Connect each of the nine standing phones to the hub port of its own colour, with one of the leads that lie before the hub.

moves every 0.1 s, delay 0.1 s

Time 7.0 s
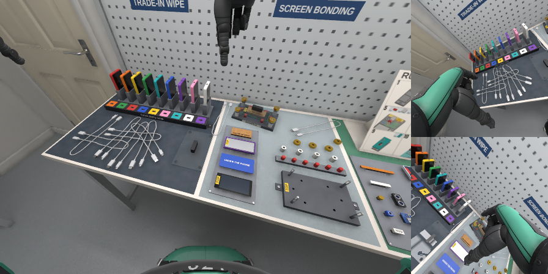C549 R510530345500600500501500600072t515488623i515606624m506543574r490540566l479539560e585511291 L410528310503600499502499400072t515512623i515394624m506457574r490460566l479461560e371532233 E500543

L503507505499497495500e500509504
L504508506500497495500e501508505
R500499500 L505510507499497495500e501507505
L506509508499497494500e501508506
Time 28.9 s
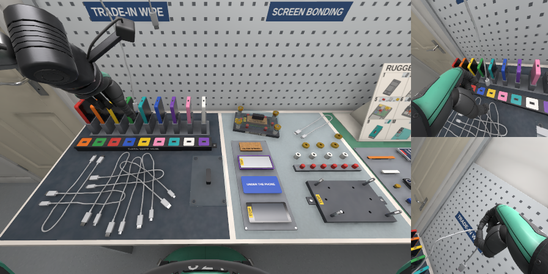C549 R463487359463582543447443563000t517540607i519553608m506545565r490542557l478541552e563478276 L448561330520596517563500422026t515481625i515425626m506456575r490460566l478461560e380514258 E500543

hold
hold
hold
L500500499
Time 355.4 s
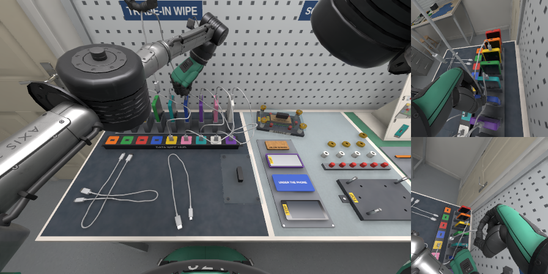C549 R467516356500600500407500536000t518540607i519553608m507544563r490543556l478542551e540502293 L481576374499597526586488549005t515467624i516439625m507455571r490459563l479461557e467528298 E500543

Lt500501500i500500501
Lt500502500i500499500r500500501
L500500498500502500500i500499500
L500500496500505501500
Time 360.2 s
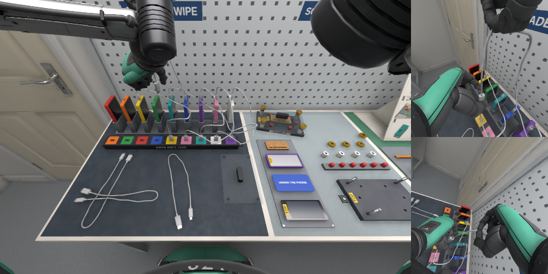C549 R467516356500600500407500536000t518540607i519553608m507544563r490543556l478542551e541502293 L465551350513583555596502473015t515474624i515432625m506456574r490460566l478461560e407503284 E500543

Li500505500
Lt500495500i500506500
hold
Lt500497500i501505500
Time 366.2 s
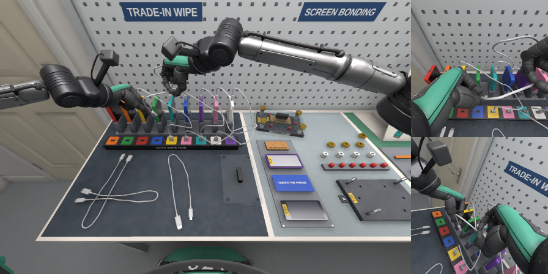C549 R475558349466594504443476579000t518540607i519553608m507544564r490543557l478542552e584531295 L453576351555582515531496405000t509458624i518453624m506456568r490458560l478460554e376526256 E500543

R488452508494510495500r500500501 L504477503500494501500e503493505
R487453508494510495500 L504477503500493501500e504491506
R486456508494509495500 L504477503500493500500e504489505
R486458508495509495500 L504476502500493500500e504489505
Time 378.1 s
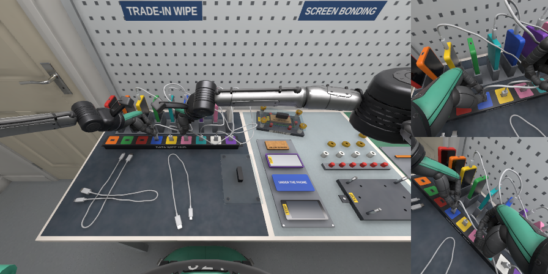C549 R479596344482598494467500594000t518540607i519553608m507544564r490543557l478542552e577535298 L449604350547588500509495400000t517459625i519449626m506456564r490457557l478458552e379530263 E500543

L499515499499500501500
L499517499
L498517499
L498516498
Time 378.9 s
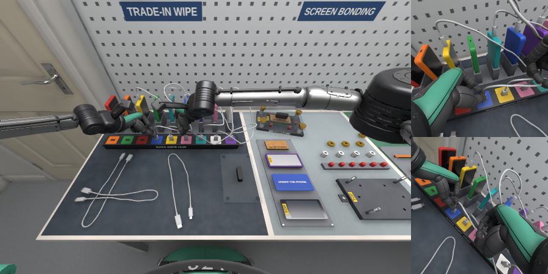C549 R479596344482598494467500594000t518540607i519553608m507544564r490543557l478542552e577536299 L449606350547588500508496400000t517460625i518449626m506455563r490457556l478458551e379530264 E500543

L499510500t500483494i501516493
Ri501496497 L499506500t500485495i501514494
Rt500501498i500500498m500500502r500499501l501499501 L500503500t499486495i500513495
Rt500500499i500501499m500500504r500499502l501499504 L501500500t499487496
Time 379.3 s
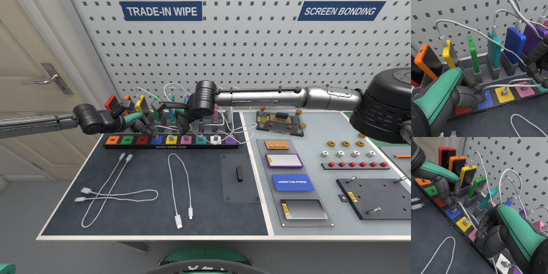C549 R479596344482598494467500594000t518540607i519553608m507544564r490543557l478542552e577535298 L449606350547588500508495400000t517459625i519449626m506455563r490457556l478458551e379530264 E500543

R502495499t500493500i499508500m500499508r500499505l501498506 L501500500t499493497i500508497m500501502r500501502l501501501
R505488497t500487502i499513500r500499504 L499500499t500496498i500503499m500502507r500503504l501501503
R508480494i499511500m499500505l500499504 L495497499t500505499i499493500m500500508r500502508l500502504
R510475492500499500500t500494500i499505500r500500502l500500502 L489492498t499498499i499496500m500500506r500501507l501502506e494505488
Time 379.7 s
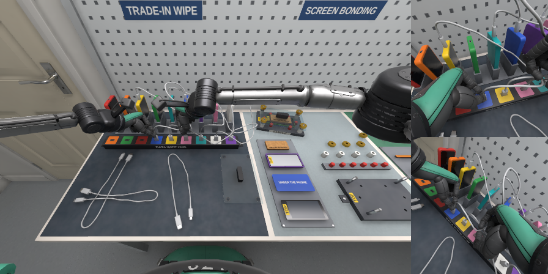C549 R480594343482598494467500594003t518534607i518560608m507543571r490541562l479539558e578534297 L449606349547588499509495401000t516461625i517449625m506456566r490459558l478459553e379530263 E500543

R509476490501494500500t500499499m500500502 L481485498t499503499i499493499m500500505e492503483
R505482488502489499500r500500502 L476479495t499502500i499496500r500500502l501501504
R499492488502484499500 L477469494t500508500i499492500r500500501l500500502
R495500489502482499500r500500502 L479460491t500512500i499489500
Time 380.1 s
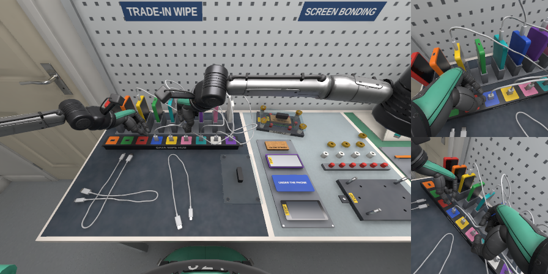C549 R483586340482598494460499592012t518528606i517566608m506543574r490541564l479539559e584531295 L442601349547589499509495401000t515463624i516443625m506456574r490460565l479461559e376531257 E500543

R493504491502481499500r500499501 L482452489500499501500t500516500i499485500
R493504491503481499500 L483449486500496502500t500513500i499487500
R493504491503481499500t500503499i501497499m500500499l500500499 L484453484499491504500i500493500
R493504490503481499500t500501500i500498500m499500500l500499500e498500501 L483459484499486506500
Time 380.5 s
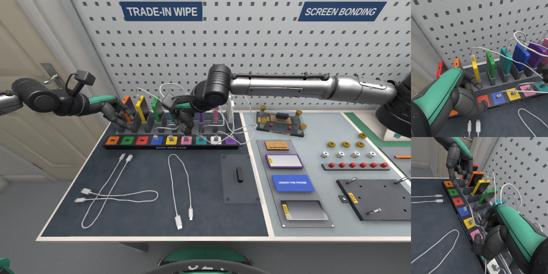C549 R481586336486599492437497578011t518528606i517566608m506543574r490540566l479539559e584531295 L434583344546589501511495401022t515479624i515428625m506456574r490460566l479461560e373531245 E500543

R493504490502482499500t500502499i500498499l501500500 L483467485499482507500
R493504491502482499500t500500501i500500501m500500501l500500501 L484471486499481508500
R493504491503481499500 L486475487499482508500
R493504490503481499500 L487477489499483507500
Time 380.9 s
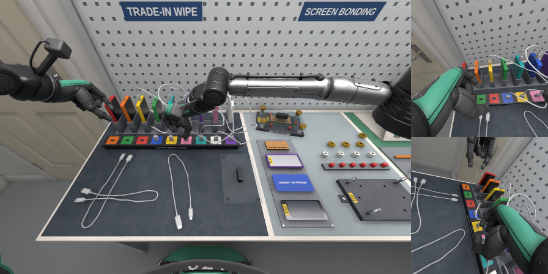C549 R478588332490599492419496559008t518530606i518564607m506543574r490540566l479539559e583532296 L427569338536593509534496406026t515482624i515425625m506456574r490460566l479461560e371531238 E500543

R493505490503481499500 L489480491499486506500
R493505491502481499500 L491484493499488505500
R493505491502481499500i500500499 L493488495499491504500
R493504491503482499500 L495492497500494503500
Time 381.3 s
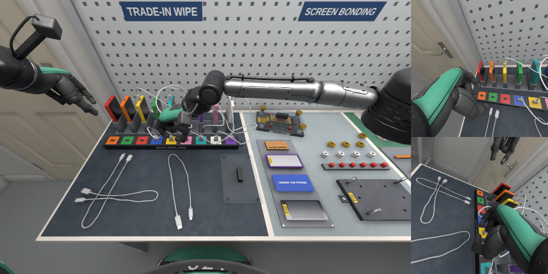C549 R475590328493600494406496535009t518530607i518564608m506543574r490540566l478539560e581535297 L422560334526596515552499415026t515482624i515425625m506456574r490460566l479461560e371530238 E500543

R493504490503481499500 L498495498
R493504490503481499500e490506503
R493504490503481499500e487504504
R493505490503481498500
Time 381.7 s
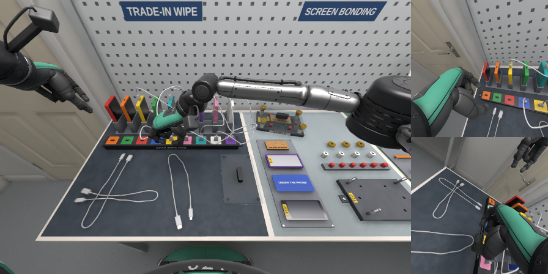C549 R472592324496600496400496509009t518530607i518564607m506543575r490540566l478539560e577538298 L420558333522596516557501418026t515482624i515425625m506456574r490460566l479461560e371530238 E500543

R493504491502482499500
R493505490502482499500
R493508491503483499500
R494514492502485499500
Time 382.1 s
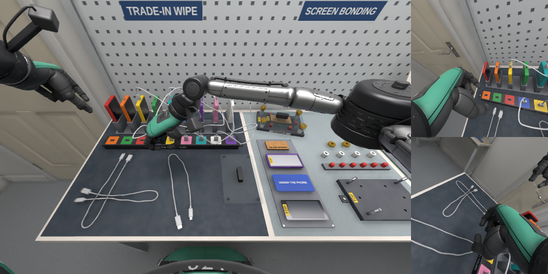C549 R470593320498600498402498482009t518530607i518564607m506543575r490540566l478539560e572541299 L420558333522596516556500417026t515482624i515425625m506456574r490460566l479461560e372530238 E500543

R497521495501490499500
R499525498
R500523500 L500500500
R500517500e499505499
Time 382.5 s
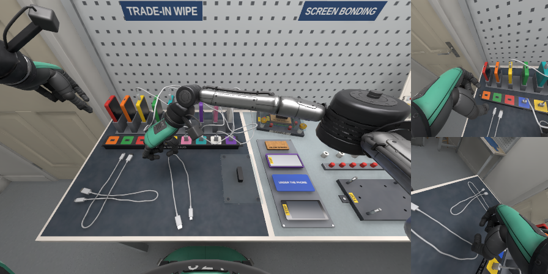C549 R468601318500600500405500467009t518530607i518564607m506543575r490540566l478539560e567546299 L420558333522596516556500417026t515482624i515425625m506456574r490460566l479461560e372530238 E500543

R500508500
hold
hold
R502507500
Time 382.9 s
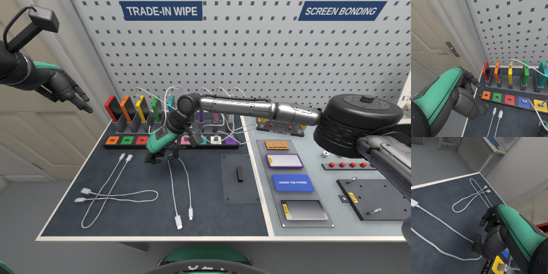C549 R468606318500600500405500468009t518530607i518564607m506543575r490540566l478539560e567547299 L420558333522596516556500417026t515482624i515425625m506456574r490460566l479461560e372530238 E500543

R503515500
R504523500
R504525500
R504525499
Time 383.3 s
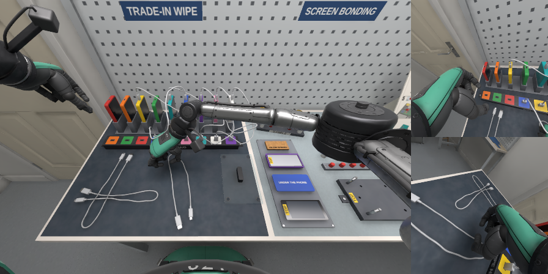C549 R469612318500600500405500468009t518530607i518564607m506543575r490540566l478539560e567550298 L420558333522596516556500417026t515482624i515425625m506456574r490460566l479461560e371530238 E500543

R503522500
R501519500
R500515500
R500511499e498502500
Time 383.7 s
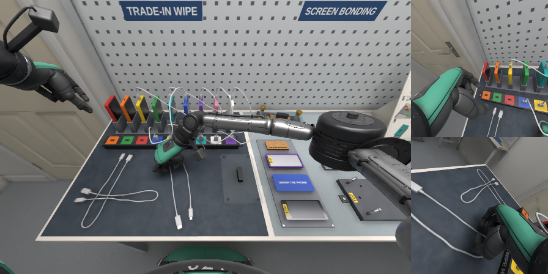C549 R470621318500600500405500468009t518530607i518564607m506543575r490540566l478539560e567555297 L420558333522596516556500417026t515482624i515425625m506456574r490460566l479461560e371530238 E500543

R500507500
R500503500
hold
hold
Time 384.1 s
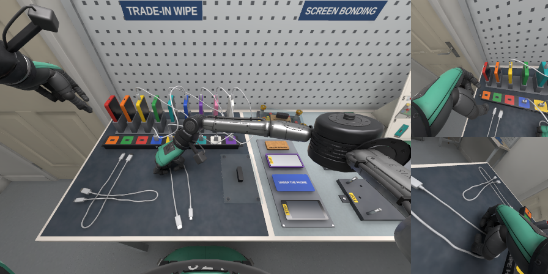C549 R470624318500600500405500468009t518530607i518564607m506543575r490540566l478539560e566555297 L420558333522596516556500417026t515482624i515425625m506456574r490460566l479461560e371530238 E500543

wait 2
R500502500t500500499
R500504500
Rt500499500
hold
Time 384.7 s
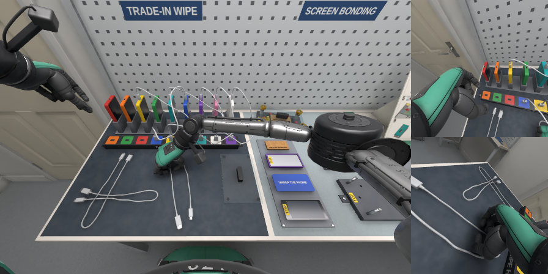C549 R470624318500600500405500468009t517530606i518564607m506543575r490540566l478539560e566556297 L420558333522596516556500417026t515482624i515425625m506456574r490460566l479461560e371530238 E500543

Ri499500501
Ri499500502
R500503500t500502501i500499501
Rt500504501i500496501
hold
Rt500504501i500496501
Ri500496501
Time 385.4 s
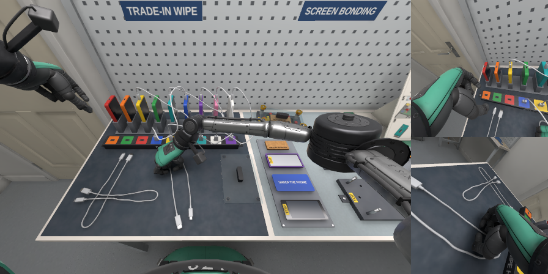C549 R470624318500600500405500468005t517532606i518561607m506543575r490540566l478539560e566556297 L420558333522596516556501417026t515482624i515425625m506456574r490460566l479461560e371530238 E500543

Ri500496500
Rt500502500i500495500
Rt500502500
Rt500503500i500496501
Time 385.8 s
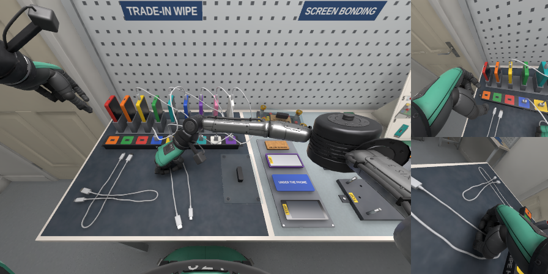C549 R470624318500600500405500468000t517535606i519557607m506543575r490540566l478539560e566556297 L420558333522596516556500417026t515482624i515425625m506456574r490460566l479461560e371530238 E500543

Ri500496501
Rt500503501i500496501
Rt500503500
Rt500504500i500496500
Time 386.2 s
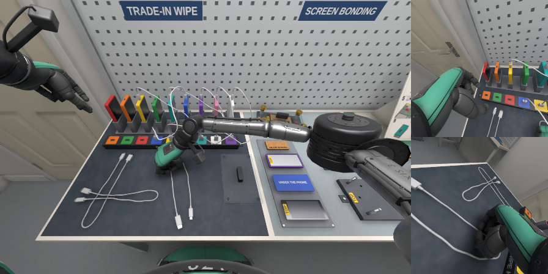C549 R470624318500600500405499468000t517538606i519553607m506543574r490540566l478539560e566556297 L420558333523596516556500417026t515482624i515425625m506456574r490460566l479461560e372530238 E500543

Rt500504500
Rt500505500i501496499
Rt500501499i500498499
Rt501504497i501495497m500500498r500501498l501500498
Rm500500497r500500497
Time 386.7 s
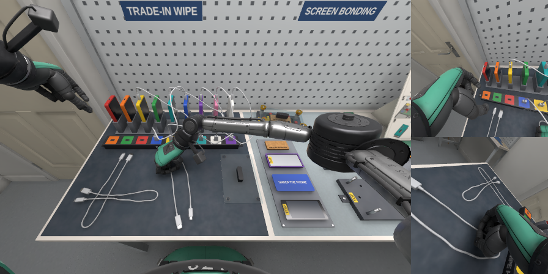C549 R470624318500600500405500468000t517540607i519553608m506543574r490540566l478539560e566556297 L420558333522596516556501417026t515482624i515425625m506456574r490460566l479461560e371530238 E500543

Rm500500497l501500497
Rm500500497r500500497
Rm500500497r500500497l500500497
Rm500500497r500500497
Rm500500497r500500497l500500498
